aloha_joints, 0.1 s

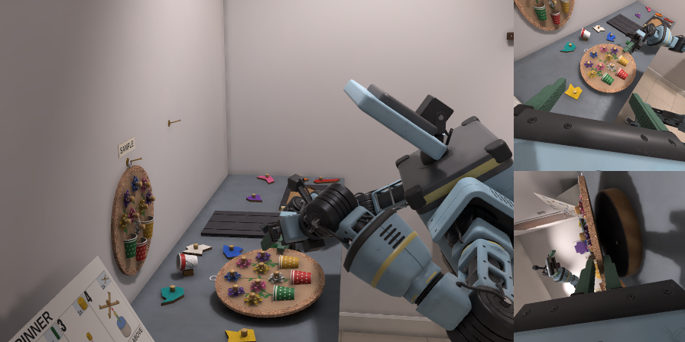R joints 78 38 -50 102 -67 46 35, 534 -37 862, 10 97 -24, -3 -24 -97, 16. L joints 65 82 -2 113 124 -72 150, 465 341 1049, 40 -71 -58, -86 -50 1, 110. Torso joints 307. Base. Camera 352 1472 1506, 16 -95 -26, -99 -16 -1
[1.132, 1.435, -0.042, 1.974, 2.156, -1.260, 2.625, 1.00, 1.359, 0.671, -0.864, 1.773, -1.173, 0.796, 0.603, 0.15, 0.307, 0.000, 0.000, 0.000]

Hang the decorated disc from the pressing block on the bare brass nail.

[1.131, 1.435, -0.041, 1.974, 2.156, -1.260, 2.625, 1.00, 1.359, 0.671, -0.864, 1.773, -1.173, 0.796, 0.603, 0.00, 0.307, 0.000, 0.000, 0.000]
